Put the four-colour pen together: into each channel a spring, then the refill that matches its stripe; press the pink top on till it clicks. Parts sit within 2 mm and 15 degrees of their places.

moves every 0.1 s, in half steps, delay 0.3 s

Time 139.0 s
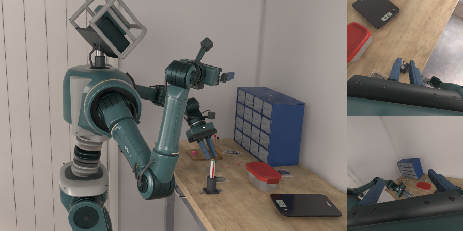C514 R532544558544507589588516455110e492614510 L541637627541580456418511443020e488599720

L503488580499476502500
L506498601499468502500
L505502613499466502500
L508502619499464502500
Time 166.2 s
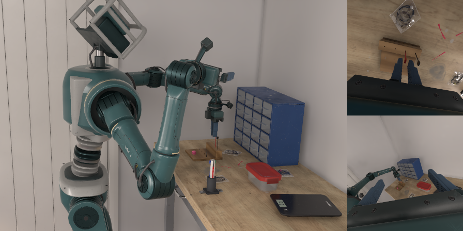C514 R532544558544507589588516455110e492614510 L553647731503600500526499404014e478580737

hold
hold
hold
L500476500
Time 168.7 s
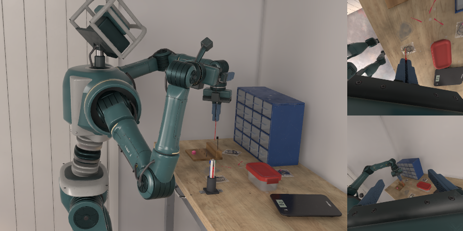C514 R531544558544507589588516455110e492614510 L546611662500600500597500478003e492557712

L492500395498462499500
L492502402498464499500
L494508423498472499500
L497512452498480499500
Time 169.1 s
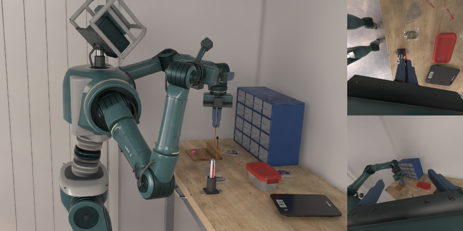C514 R532544558544507589588516455110e492614510 L544612640500600499600500505003e498555697

L499510480
L499504494
hold
hold
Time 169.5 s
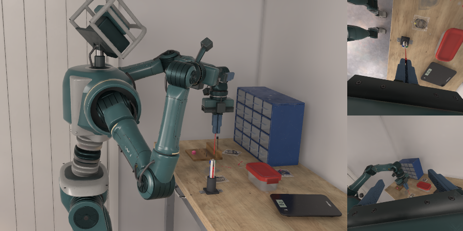C514 R532544558544507589588516455110e492614510 L543613626501600498597500524003e499556688

hold
L499502504499498502500
L498506506497496501500
L498510503498498499500
L499510502
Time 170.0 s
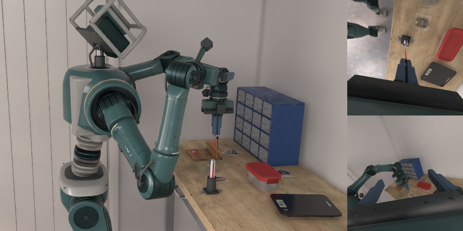C514 R532544558544507589588516455110e492614510 L543614625501600498597500524003e499556688

L500510500
L500512500
L500512500
L500512500
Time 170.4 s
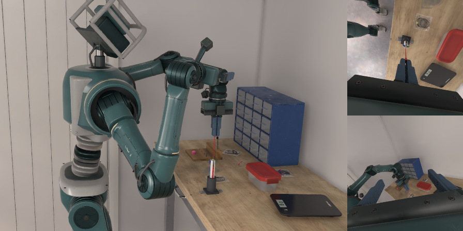C514 R532544558544507589588516455110e492614510 L543615626501600497597500525003e499557689

L500512500
L500512500
L500510500
L500506500
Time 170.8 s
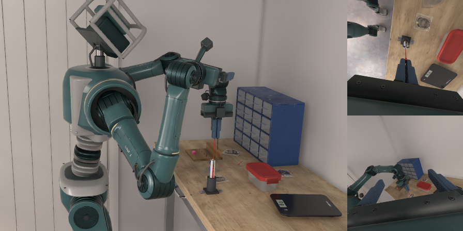C514 R532544558544507589588516455110e492614510 L543618626501600497597500525003e500558690

hold
hold
L500502500
hold
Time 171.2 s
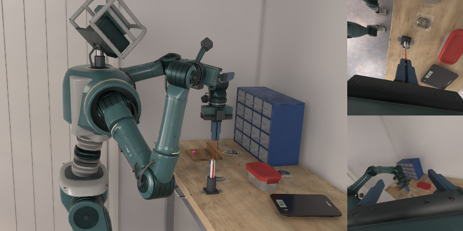C514 R532544558544507589588516455110e492614510 L543620626501600497597500525003e500559690

L500504500
L500504500
hold
hold
hold
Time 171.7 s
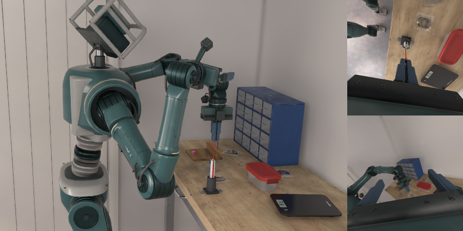C514 R532544558544507589588516455110e492614510 L543620626501600497597500525003e500559690

L502500501
L502502501
L502506501
L500508500
L500508500
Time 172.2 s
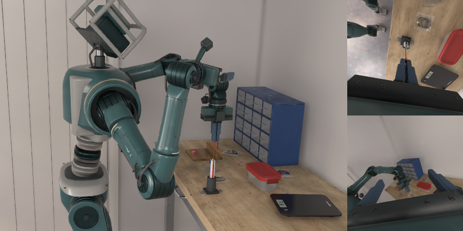C514 R532544558544507589588516455110e492614510 L543621626501600497597500525003e500559690

hold
hold
hold
L498518499
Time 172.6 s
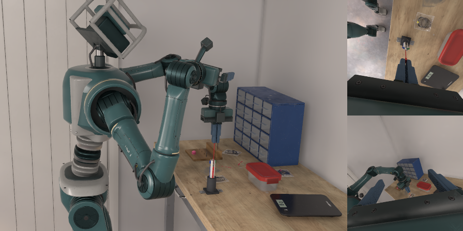C514 R532544558544507589588516455110e492614510 L543622626501600497597500525003e500560690

L498538499
L500554500
L502558501
L500552500501500498500
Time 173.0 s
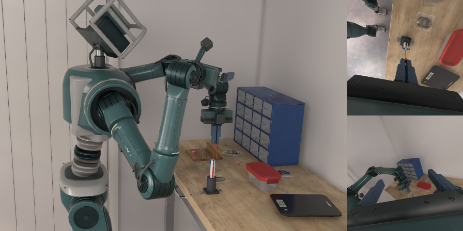C514 R531544558544507589588516455110e492614510 L543626626501600497597500525003e501562690

L499538497
L499522497
L501510498
hold
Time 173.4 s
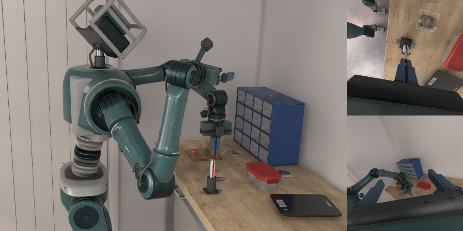C514 R532544558544507589588516455110e492614510 L543636626501600497597499525003e502567689

hold
hold
L500502500502500501500
L500506500
L499508497502498501500
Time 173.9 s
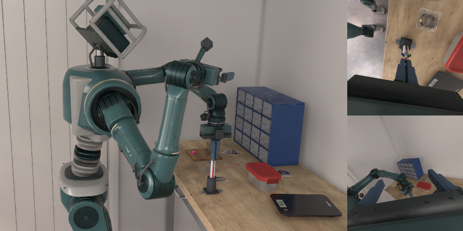C514 R532544558544507589588516455110e492614510 L543637626501600497597499525003e502567689

L499508497
L500508500
L500510500
L500508500
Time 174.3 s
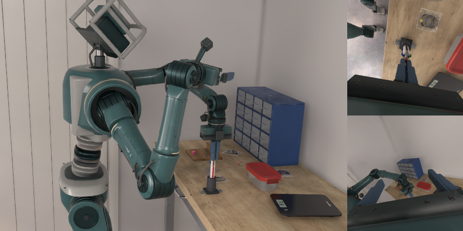C514 R532544558544507589588516455110e492614510 L543639625501600498597500526003e502568688

L500504500
hold
hold
L500500500500500500513
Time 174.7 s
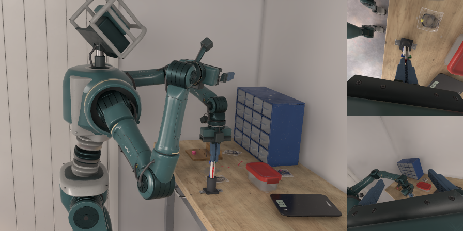C514 R532544558544507589588516455110e492614510 L543640625501600498597500526003e502569687

hold
hold
hold
hold
hold
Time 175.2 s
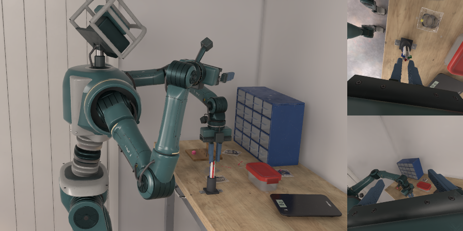C514 R532544558544507589588516455110e492614510 L543640626501600498597500526016e502569687

L499482509503504499500
L499468523504508501500
L497474547508516503500
L495494571512524504500
L495504589515530503500
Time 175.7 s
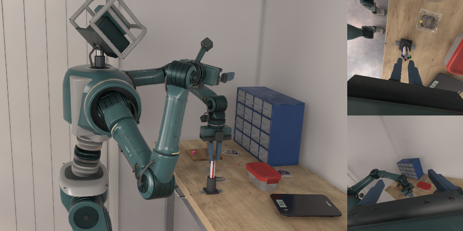C514 R532544558544507589588516455110e492614510 L543637628501600500597499523016e502567689

L495508596516532501500
L493508595516532501500
L493508595517534500500
L493508595517534500500
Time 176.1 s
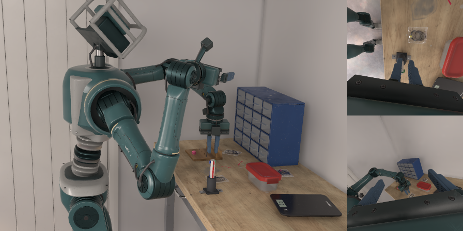C514 R532544558544507589588516455110e492614510 L542637644501600510600499504016e499564699

L493508595517532500500
L493508595518532498500
L493508595517532497500
L493508595515532496500
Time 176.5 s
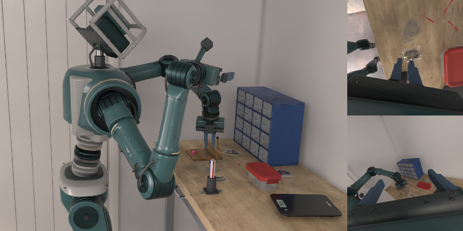C514 R532544558544507589588516455110e492614510 L541639664505598521598499479016e495562710

L495508596516534494500e463488554
L494508593516534494500e459486552
L494508593515532493500e454492556
L494510593513532492500e448494559
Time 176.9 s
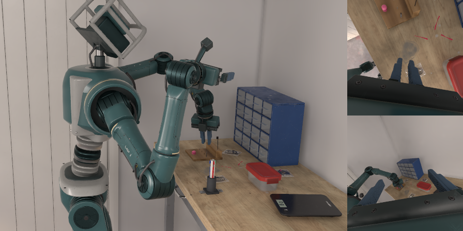C514 R532544558544507589588516455110e492614510 L539640684515594530590499457016e488560722

L496514594514534490500e443510562
L499526589514534490500e444538564
L505540581512532489500e446560560
L515558566511532488500e457560545
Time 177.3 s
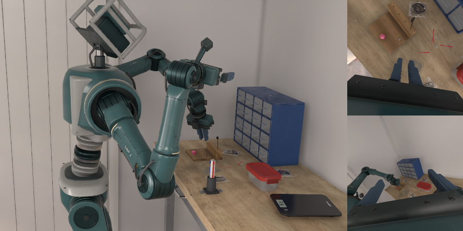C514 R532544558544507589588516455110e492614510 L539643704529589534577500436016e477560734

L522568546510530490500e474564528
L521560526507520493500e488554514
L517544514503510495500e501534503
L508524506
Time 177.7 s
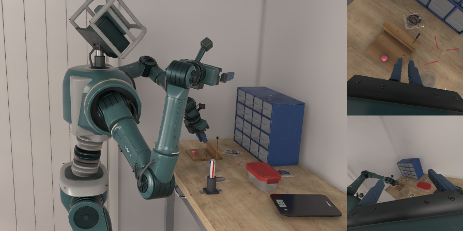C514 R531544558544507589588516455110e492614510 L541653718543584533560500420016e468572744

L504506501
hold
hold
hold
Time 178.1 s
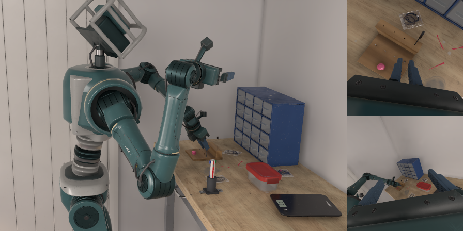C514 R532544558544507589588516455110e492614511 L544659720547582532557500418016e469576744

hold
L503510502
L508518506
L510522507
L508520506
L506514502
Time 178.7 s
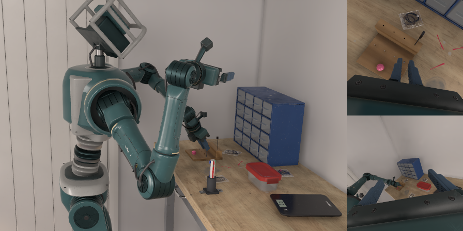C514 R531544558544507589588516455110e492614510 L544661720547582532557500418016e469577744

L503506502
hold
hold
L500500500500498500484
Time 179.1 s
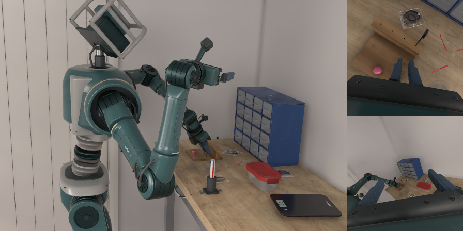C514 R532544558544507589588516455110e492614510 L546664721546582532557500418016e470579743

hold
L500500500500500500500
L500500500
hold
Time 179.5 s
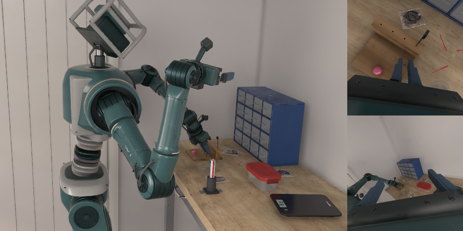C514 R532544558544507589588516455110e492614510 L546664721546582533558500418005e470579743

hold
L500476500
L500450500
L501422498500502500500e484456509
L501408498500508500500e475446512
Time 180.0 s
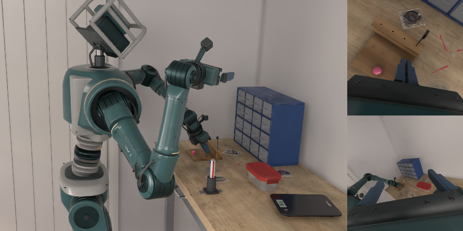C514 R532544558544507589588516455110e492614510 L546664721546583532557500418003e470579743

L502406494500520500500
L500416486499530502500
L500426471499536502500
L499438456499538502500
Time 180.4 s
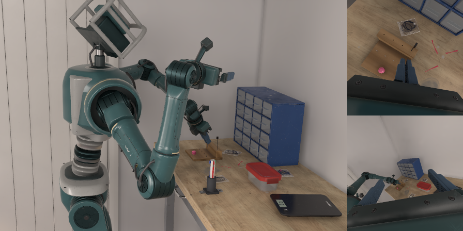C514 R532545558544507589588516455110e492614510 L546647721548582531554500416003e465569746

L499454438500538500500
L497472427500538500500e505482493
L495490419500538500500e515486489
L496498417499538502500
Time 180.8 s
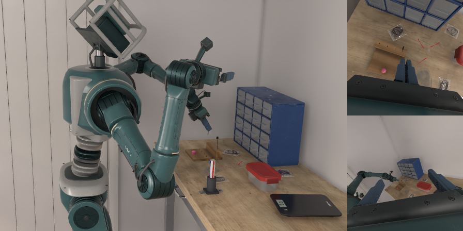C514 R532544558544507589588516455110e492614510 L546632714554583517530500405003e459564748

L495502416499538502500
L493500418500538500500
L495502416500538500500e527494482
L495502416499538502500e528490480
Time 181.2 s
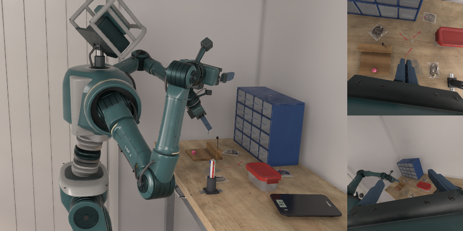C514 R532544558544507589588516455110e492614510 L545630697556583502503500400003e463562745

L496500417499538502500e530492477
L493500418500538500500e531496475
L495500416500538500500e533494474
L495500416500538500500
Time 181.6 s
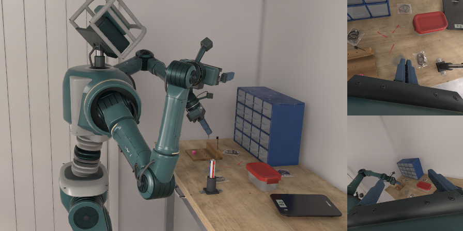C514 R532544558544507589588516455110e492614510 L543630679554583487476501403003e469561741

L495500416499538502500
L493502418499538502500
L493502418500538500500
L492502417500538500500e538498458
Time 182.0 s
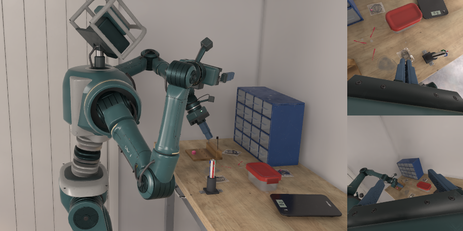C514 R532544558544507589588516455110e492614510 L542630662549583473450501413003e476560735

L493500418500538500500
L494502423500536500500
L495506441499526502500
L497508459498514499500
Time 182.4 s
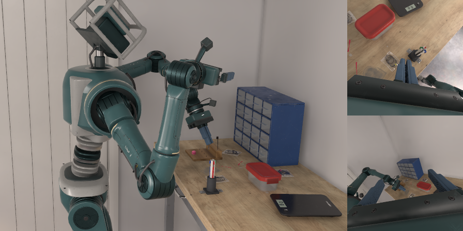C514 R532544558544507589588516455110e492614510 L540631645539583461428501430003e484560727

L498506479498506499500
hold
hold
hold
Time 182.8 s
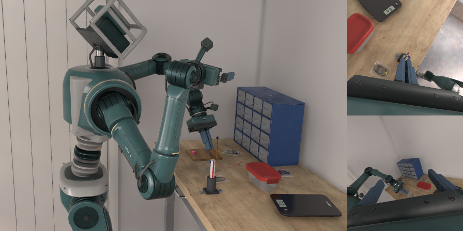C514 R532544558544507589588516455110e492614510 L539632633532583455418501443003e489563721

hold
L511506495496500499500
L521510490489500498500
L515514493485500497500
L506512499486500495500
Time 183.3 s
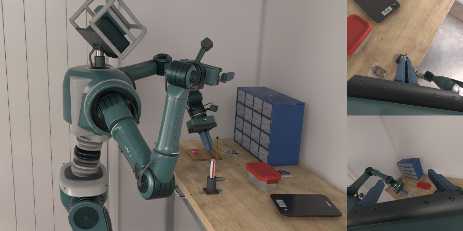C514 R532544558544507589588516455110e492614510 L539632633532583454418501443003e489563721

L499508502492500497500
hold
hold
L501502496
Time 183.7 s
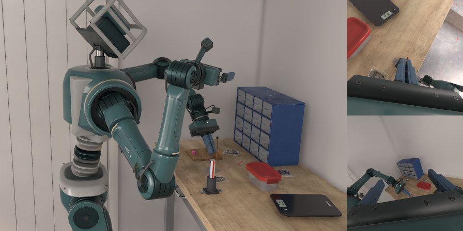C514 R532544558544507589588516455110e492614510 L542634632534578447418497443003e489568724

L503502492
L504504491
L502504489
L500504493
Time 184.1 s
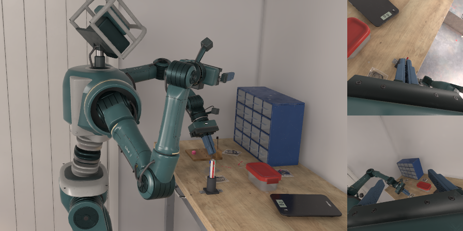C514 R532544558544507589588516455110e492614510 L542635631534577447418497443003e489568723

hold
hold
hold
L500506500500500500509
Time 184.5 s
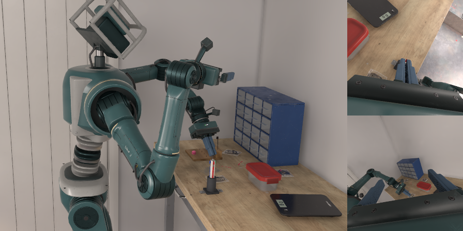C514 R532544558544507589588516455110e492614510 L542635630534578447418497443003e490569722

L501510498
L501510498
L501508498500500500509
hold
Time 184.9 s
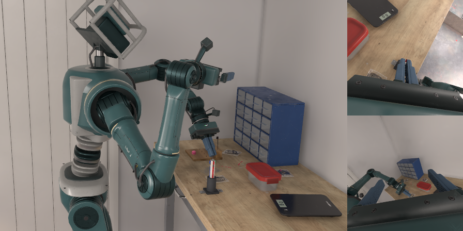C514 R532544558544507589588516455110e492614510 L542637630534577447418497443004e490569721

hold
hold
L500500500500500500516
hold
